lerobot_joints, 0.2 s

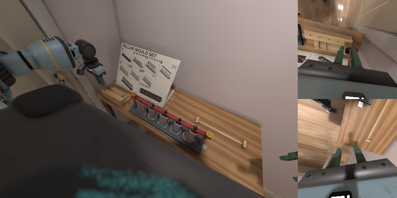R joints 116 72 -93 132 -83 93 -55, 339 -310 211, 0 0 -100, 91 41 0, 38. L joints 106 81 -99 96 90 -83 9, 410 529 122, -1 0 -100, 10 100 -1, 22. Torso joints 485. Base. Head 28 51. Camera 123 36 552, 56 30 -77, 47 -88 0
{"right_j1.pos": 115.9, "right_j2.pos": 72.3, "right_j3.pos": -93.3, "right_j4.pos": 131.8, "right_j5.pos": -82.7, "right_j6.pos": 92.9, "right_j7.pos": -54.7, "right_grip.pos": 35, "left_j1.pos": 105.9, "left_j2.pos": 81.4, "left_j3.pos": -98.7, "left_j4.pos": 95.7, "left_j5.pos": 89.7, "left_j6.pos": -82.6, "left_j7.pos": 8.8, "left_grip.pos": 20, "t1.pos": 485.3, "forward.pos": 0.0, "left.pos": 0.0, "turn_left.pos": 0.0, "pan.pos": 28.0, "tilt.pos": 50.8}

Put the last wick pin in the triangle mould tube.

{"right_j1.pos": 115.9, "right_j2.pos": 72.3, "right_j3.pos": -93.3, "right_j4.pos": 131.8, "right_j5.pos": -82.7, "right_j6.pos": 92.9, "right_j7.pos": -54.7, "right_grip.pos": 35, "left_j1.pos": 105.6, "left_j2.pos": 81.4, "left_j3.pos": -98.8, "left_j4.pos": 95.7, "left_j5.pos": 89.6, "left_j6.pos": -82.2, "left_j7.pos": 8.8, "left_grip.pos": 20, "t1.pos": 485.3, "forward.pos": 0.0, "left.pos": -0.1, "turn_left.pos": 0.0, "pan.pos": 27.9, "tilt.pos": 50.8}
